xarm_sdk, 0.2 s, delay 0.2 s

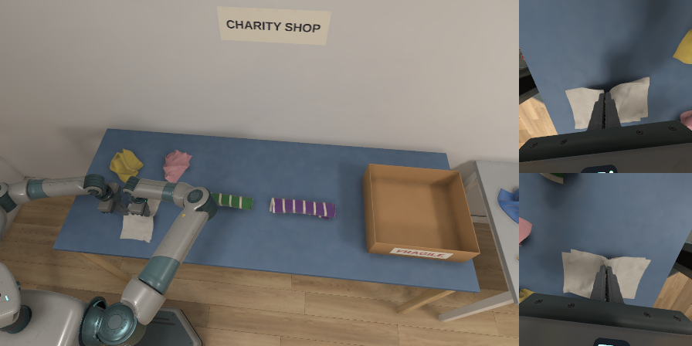R 581 -44 876, 0 12 -99, -100 -1 0, 3. L 579 59 875, 0 -13 -99, 100 2 0, 3. Base. Camera -2 -655 2245, 53 7 -85, 10 -100 -2
right.set_servo_cartesian([581.1, -44.0, 875.7, -179.8, 6.8, -89.3])
right.set_gripper_position(19)
left.set_servo_cartesian([579.1, 58.8, 874.9, -179.9, 7.2, 91.2])
left.set_gripper_position(18)
base.move(0.0, 0.0, 0.0)

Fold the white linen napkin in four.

right.set_servo_cartesian([580.6, -44.3, 909.9, -179.8, 6.7, -89.2])
right.set_gripper_position(27)
left.set_servo_cartesian([578.4, 58.4, 908.9, -180.1, 6.8, 90.7])
left.set_gripper_position(36)
